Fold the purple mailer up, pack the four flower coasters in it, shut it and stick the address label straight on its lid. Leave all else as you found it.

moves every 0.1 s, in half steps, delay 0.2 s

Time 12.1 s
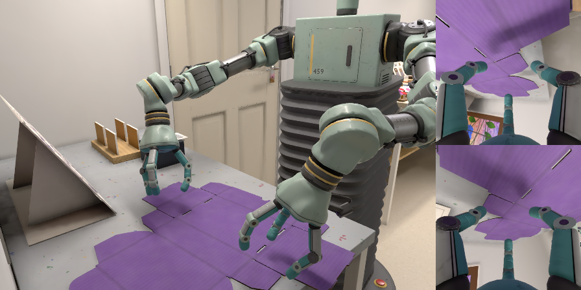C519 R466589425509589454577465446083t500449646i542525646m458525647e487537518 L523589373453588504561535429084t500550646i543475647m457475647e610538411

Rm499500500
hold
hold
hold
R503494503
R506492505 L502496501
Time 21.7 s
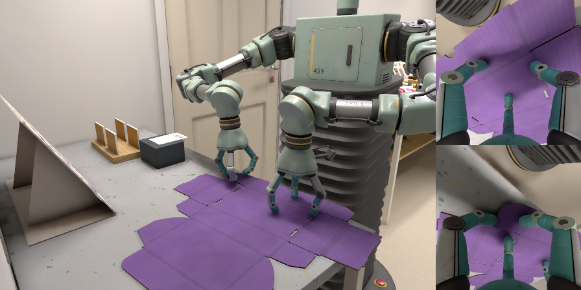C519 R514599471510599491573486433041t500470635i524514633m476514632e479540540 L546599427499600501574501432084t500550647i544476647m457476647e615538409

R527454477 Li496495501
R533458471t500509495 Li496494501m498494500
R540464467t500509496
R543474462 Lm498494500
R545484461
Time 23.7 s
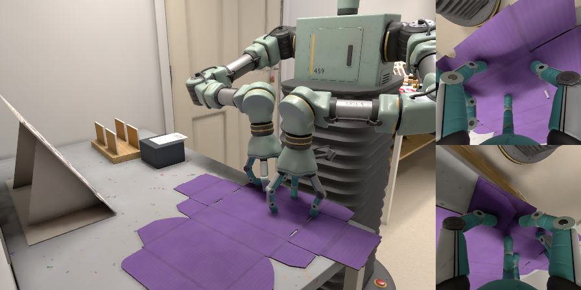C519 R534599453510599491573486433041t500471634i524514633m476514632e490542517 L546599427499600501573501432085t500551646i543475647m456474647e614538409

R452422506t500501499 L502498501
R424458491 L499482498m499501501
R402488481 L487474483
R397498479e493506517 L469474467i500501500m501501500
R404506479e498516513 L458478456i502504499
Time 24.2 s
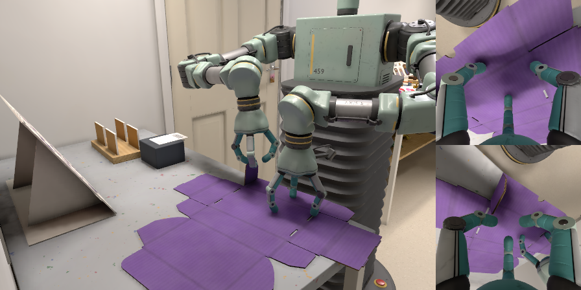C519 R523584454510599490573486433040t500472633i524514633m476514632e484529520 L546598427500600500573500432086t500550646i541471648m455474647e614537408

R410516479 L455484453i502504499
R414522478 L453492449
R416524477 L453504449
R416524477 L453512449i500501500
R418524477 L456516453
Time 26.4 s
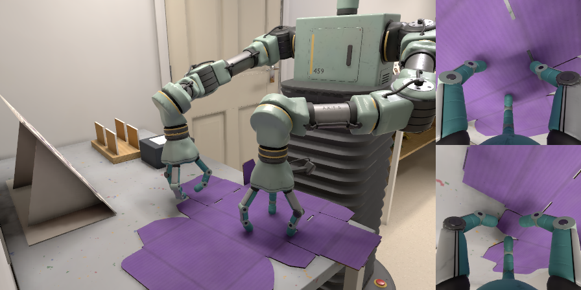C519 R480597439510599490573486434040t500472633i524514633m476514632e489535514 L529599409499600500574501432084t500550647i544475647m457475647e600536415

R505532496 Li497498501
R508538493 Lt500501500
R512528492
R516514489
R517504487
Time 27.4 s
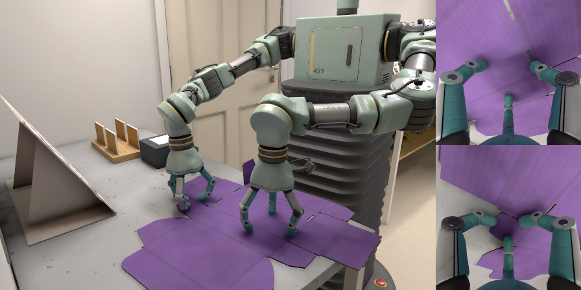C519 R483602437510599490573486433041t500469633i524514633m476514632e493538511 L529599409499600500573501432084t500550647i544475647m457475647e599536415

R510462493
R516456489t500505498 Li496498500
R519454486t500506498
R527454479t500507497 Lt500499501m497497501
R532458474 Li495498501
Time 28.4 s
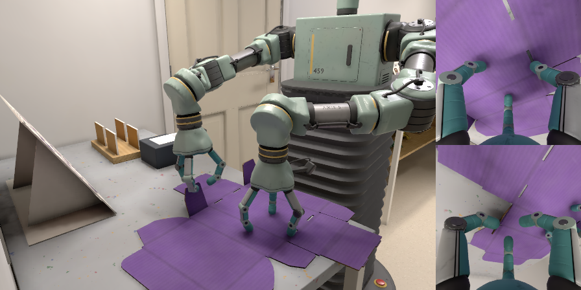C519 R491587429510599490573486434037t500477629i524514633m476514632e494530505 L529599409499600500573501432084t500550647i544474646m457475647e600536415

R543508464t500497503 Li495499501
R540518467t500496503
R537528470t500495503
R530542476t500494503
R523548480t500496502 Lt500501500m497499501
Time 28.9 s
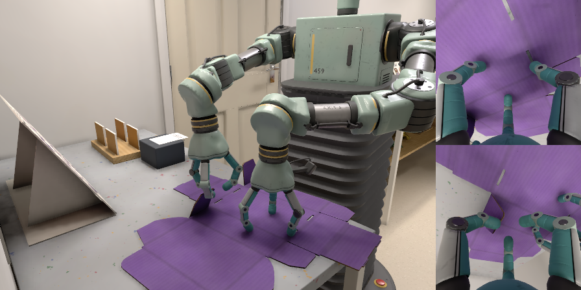C519 R500589421510599490573486434038t500475632i524514633m476514632e502530497 L529599409499600500573501432084t500549647i544474646m457474647e600536415

R515550487 Li494500502
R510548493t500498501 Li494500501
R506540498
Rt500499500
R494482508
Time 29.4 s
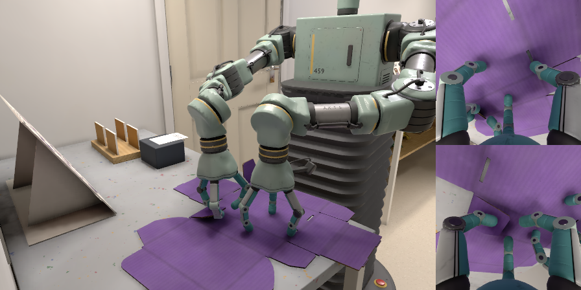C519 R503600418510599490573486434041t500471634i524514633m476514632e509535493 L529599409499600501573501432084t500550647i544475647m457475647e600536415

R486444515 Lt500500499m496498500
R479408519t500501500
R478396525 L502512501
R476422545 L502498501
R473458569t500501499e435488561 L506480505t500500501i494500501
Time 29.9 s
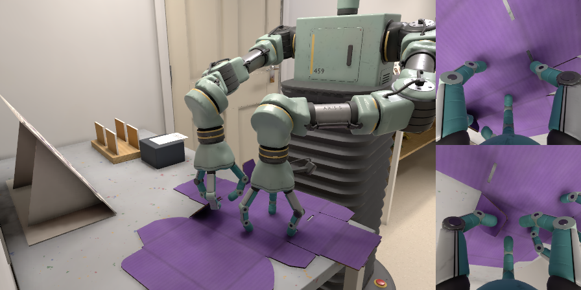C519 R501590420510599490573486433041t500471633i524514633m476514632e505532495 L529599409499600501573501432084t500550646i544475647m457475647e600536415

R470486586e431504577 L518470520
R469494593e435504582 L535466540i499501500m501501500
R471502597 L549486552i504501499m503501500
R471514599 L549510552m503502500
R469524599 L536534537
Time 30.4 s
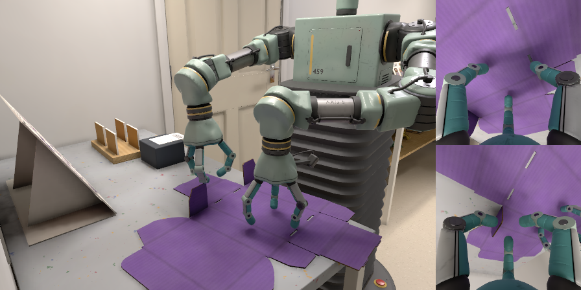C519 R494583437510599490573486433040t500472632i524514633m476514632e487529514 L534595414500600499574500432083t500550647i539475647m454474647e605534411

R467528598 L517544520i502500500
R464528596 L506536505
R464530596 Li501499501
R464544594 Li501498501m500499500
R467554585
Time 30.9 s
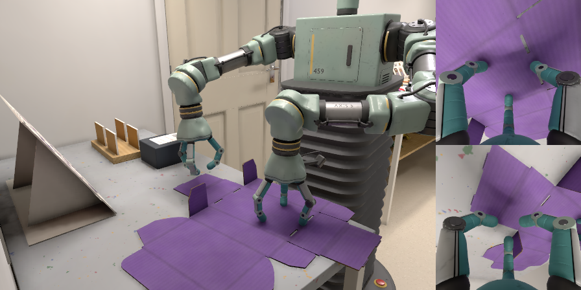C519 R487589459510599490573486434040t500472632i524514633m476514632e479534535 L538599418499600500574500432083t500550647i543476646m456476646e608537411

R477544557
R490522528 Lt500499500i501497502
Lm500498501
Li501496502
Li501496502m500498501
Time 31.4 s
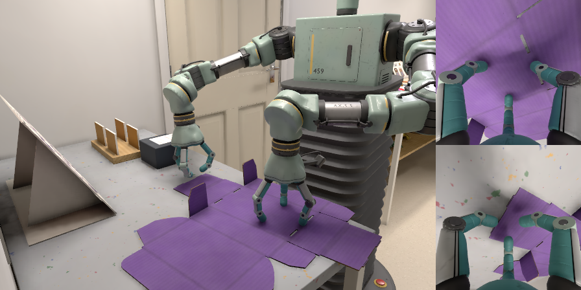C519 R482597470510599490573485434040t500472632i524514633m476514632e477538546 L537599418499600500574500433083t500551647i543477646m457476646e608537411

R501500498
R503516497 Li501496502
R505532494
R507538494
R510528491 Li501495502
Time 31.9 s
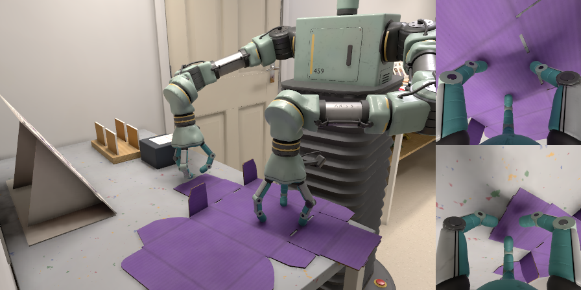C519 R482599470510599490573486434040t500472632i524514633m476514632e477539546 L537599418499600500574501432083t500550646i543476646m457475646e608537411

R513514488
R518504484 Lm499498501
R515500487
R510496493 Li501494502
R507488496t500501501
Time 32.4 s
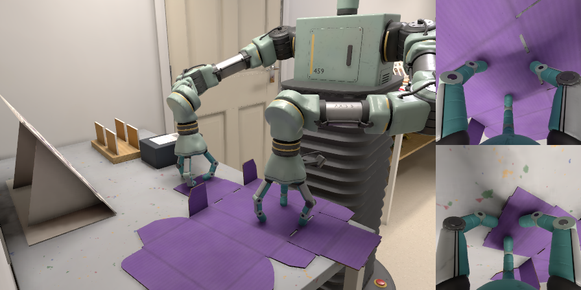C519 R484602468510599490573486433041t500471632i524514633m476514632e479542544 L538599418499600501574501432083t500550646i543476646m457475646e608537411

R507480496t500502500 Lm499498502
R507468494t500503500
R510460493t500504499
R513456488t500505498 Lt500500501i501493502m498497501
R518454484t500506498
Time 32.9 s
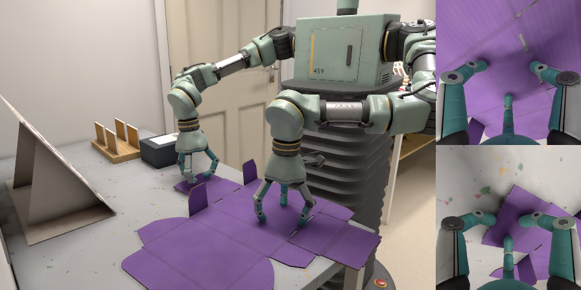C519 R485598467510599490573486433042t500469634i524514633m476514632e478539543 L537599418499600500573501432083t500550647i544476647m458475647e608537411

R525456478t500507497
R530458474t500508497
R533466471t500508496 Li501493501m497497500
R530472474t500508497
R517476487 Lt500501500
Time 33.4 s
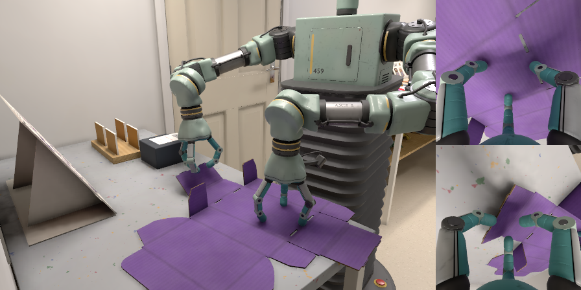C519 R488590465510599490573486433041t500470633i524514633m476514632e477535540 L537599418499600500573501432083t500550647i543476647m458475647e608537411

R497480505 Li501493501
R469504530493500492500t500499501 Lt500501499
R451534546485500484500t500496502 Li501493501
R454570543484500480500e505568574 Lt500502500m496498501
R472582525485500484500t500497501
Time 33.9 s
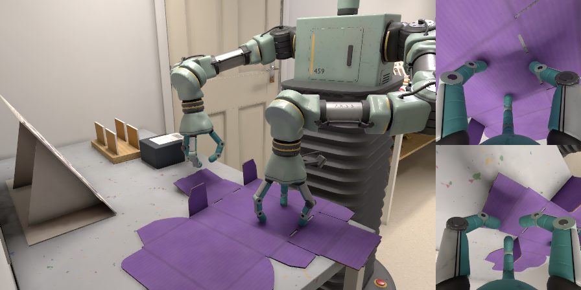C519 R487588466514598487573481434038t500475632i524514633m476514632e476534544 L538599418499600501573501432083t500549646i543475646m457474646e608537411

R502564499491500490500
R519532480
R529498472 Lt500501500
R528478475
R527456477
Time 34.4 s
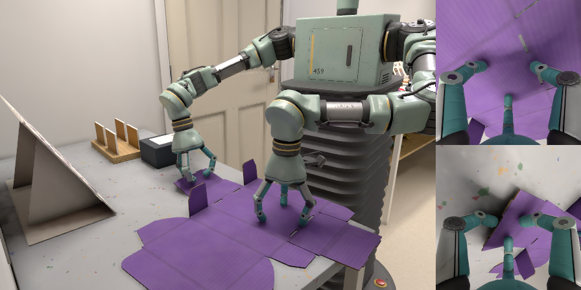C519 R486600466522596480571471436040t500472633i524514633m476514632e479544548 L538599418499600501573501432084t500550646i543475646m457475647e608537411

R528440475
R534422469
R544410460
R557410447
R569418437t500501499 Lm496497500
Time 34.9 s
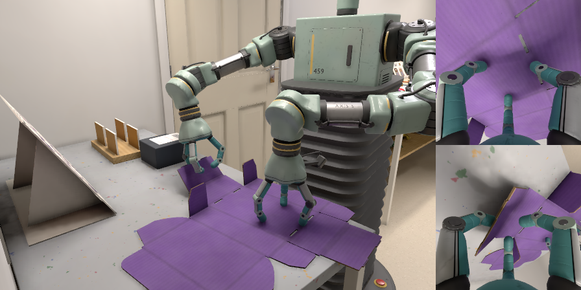C519 R493587460521596480571471436040t500471633i524514633m476514632e477537542 L538599418499600501573501432084t500550646i543475646m457475647e608537411

R579438430
R584454425 Lm495497501
R587474422
R586480424 Lt500502501
R568460440
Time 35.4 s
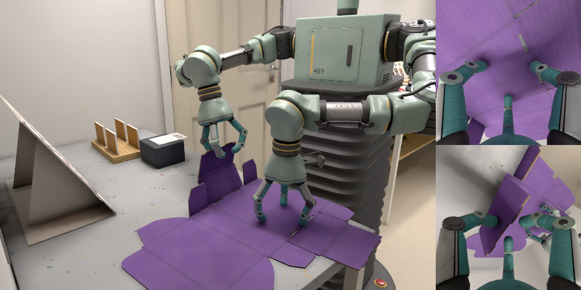C519 R509574445521596480571471436040t500471633i524514633m476514632e481528524 L538599418499600501573501432084t500550646i543475646m457475646e608537411

R542436465500500500500t500502500
R510444499506500507500
R490476528513500515500t500501500 Li502492501
R480502546519500521500t500499500
R477510547519500521500e496476501
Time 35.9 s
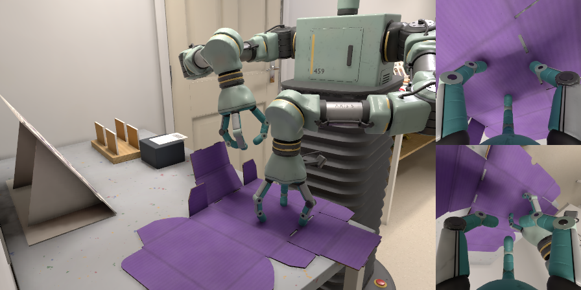C519 R518565439518597484572476435039t500473632i524514633m476514632e485520515 L538599418499600500573501432084t500550647i543475646m457475647e608537411

R485508534515500514500e499486498 Lm495498500
R491504517e501500498
Re503502495
hold
Li502493502m495498501
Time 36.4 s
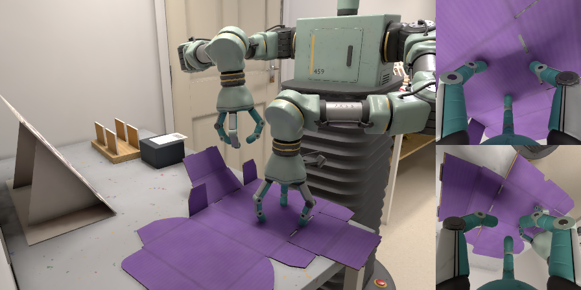C519 R514566446508599492574489433040t500472632i524514633m476514632e484516515 L538599418500600500573501432084t500550647i543475646m457475646e608537411

hold
Lt500503500
Rt500498502i502501502m498501502
Rt500488509i512507510m488507510
Rt500470516i529516516m471516516
Rt500459513i538522512m462522513
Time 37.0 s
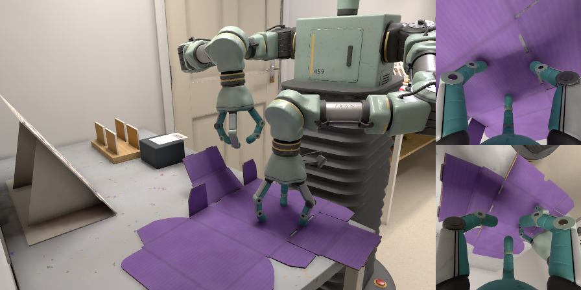C519 R514567446508599493574489433046t500469636i527516636m473516636e484516515 L538599418499600501573501432084t500550647i543475647m457475647e608537411

Rt500462505i534520504m466520504 Li503492501
Rt500475498i521512498m479512498 Lt500502500
Rt500487498
Rt500494499m496502499
hold
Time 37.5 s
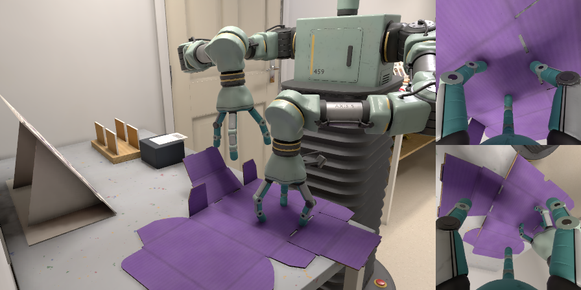C519 R514567446508599493574489433142t500420647i569540647m431540647e484516515 L538599418499600501573501432084t500550647i543475647m457475647e608537411

Ri499500500m501500500 Lt500501500i502494501m496499501
R516516485506500507500t500513500i492495500m509495500 L503516503t500491497i493503497m507504497
R545544461513500515500t500512500i490494500m511494500 L502502501t500488493i490506493m510506493
R564570456515500516500t500510499i490494500m510494500 L505488503t500488493i489506493
R565580474t500506499i491495500m510494500 L509472503t500489491i488507489m512506490
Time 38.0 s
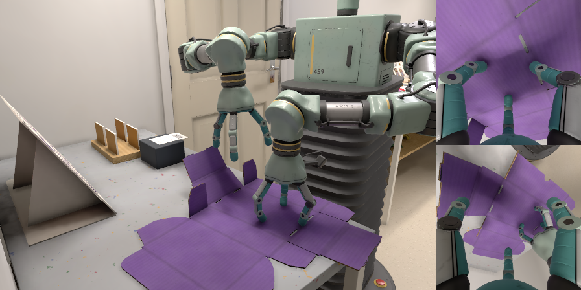C519 R516569444505600496574493433129t500428648i563536647m437537647e487517511 L538599418499600500573501432074t500543644i540477644m460477644e608537411

R549580504t500506500i490495500m510494500 L527464506501500504500t500489493i495503498m505503498
R528580523t500506500i490495500m510494500 L550472508507500508500t500491498i491505498m510506498
R511564524t500506500i491494500m510494500 L571482501512500513500t500504503i498502497m503502496
R502538514t500507500i492495500m504498500 L580490497515500516500t500500499i499501495m502501495
Rt500508500i496498500m504498500 L583494492514500512500t500503496i501500496
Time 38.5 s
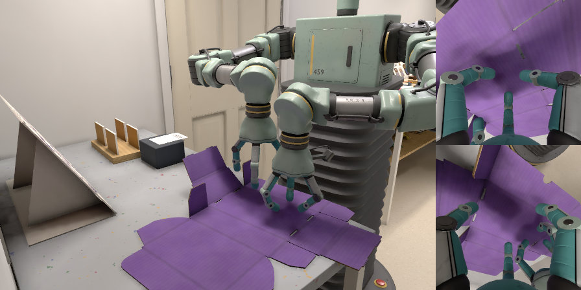C519 R526587442500600500574500433101t500437647i549529647m451528647e493526505 L545595419496600503573505432044t500530637i526485636m474485637e617535407

Rt500509500i496498500m503498500 L585496491509500508500t500497496i498501499m502501499e595514488
Rt500502500i499500500m501499500 L585496491t500498498e586508493
Rt500503500i490494499m510494499 L586498493t500499500i499500500m501501500
Rt500501500i499499500m501499500 L582504494t500496497i492504496m508504496
R499498504t500504500 L579514497t500499500i499500500m501500500
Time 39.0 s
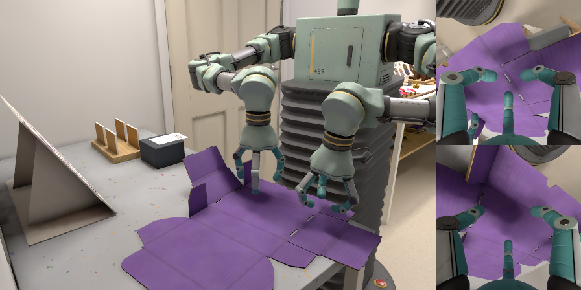C519 R526589442500600500574500433087t500445647i543525647m456525647e493527505 L563594417489599509573514433042t500530633i525486633m475486633e639537404

Rm497502500 L558516499t500499500
Lt500500501
L509502503
hold
Li501500500m499500500
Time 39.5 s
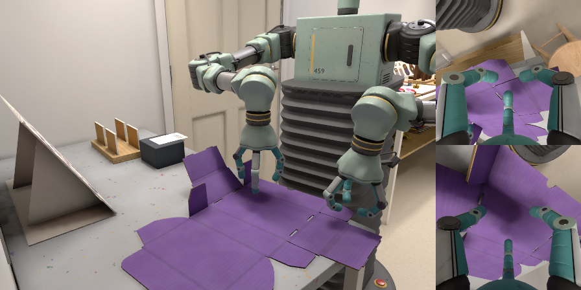C519 R526589443500600500574500433084t500449647i543525647m457525647e493528505 L574597416489599509573514433039t500528633i523486633m477486633e650538404

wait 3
R501496504
hold
hold
R499498504
hold
hold
